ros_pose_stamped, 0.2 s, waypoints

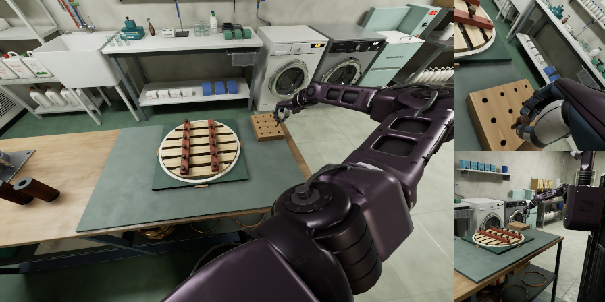R 383 -567 123, 0 0 -100, 100 -7 0, 12, tips 12 27 104, 20 51 105, 6 51 105, -9 34 52, -18 33 47. Base. Head -38 52. Camera 108 -50 570, 49 -38 -78, -62 -78 0
pose: {position: {x: 0.3827, y: -0.5670, z: 0.1234}, orientation: {x: 0.730, y: 0.683, z: 0.000, w: 0.001}}
gripper: {position: 0.0116}
thumb: {thumb_x: 0.0124, thumb_y: 0.0267, thumb_z: 0.1040}
index: {index_x: 0.0199, index_y: 0.0510, index_z: 0.1049}
middle: {middle_x: 0.0056, middle_y: 0.0508, middle_z: 0.1047}
ring: {ring_x: -0.0085, ring_y: 0.0339, ring_z: 0.0519}
little: {little_x: -0.0180, little_y: 0.0333, little_z: 0.0465}
base: {forward: 0.0000, left: 0.0000, turn_left: 0.000}
head: {pan: -0.668, tilt: 0.900}

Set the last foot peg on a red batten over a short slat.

pose: {position: {x: 0.4204, y: -0.5345, z: 0.1280}, orientation: {x: 0.696, y: 0.718, z: 0.001, w: 0.001}}
gripper: {position: 0.0000}
thumb: {thumb_x: 0.0134, thumb_y: 0.0351, thumb_z: 0.1017}
index: {index_x: 0.0195, index_y: 0.0473, index_z: 0.1043}
middle: {middle_x: 0.0054, middle_y: 0.0477, middle_z: 0.1035}
ring: {ring_x: -0.0086, ring_y: 0.0340, ring_z: 0.0510}
little: {little_x: -0.0179, little_y: 0.0333, little_z: 0.0450}
base: {forward: 0.0006, left: -0.0002, turn_left: 0.000}
head: {pan: -0.664, tilt: 0.899}
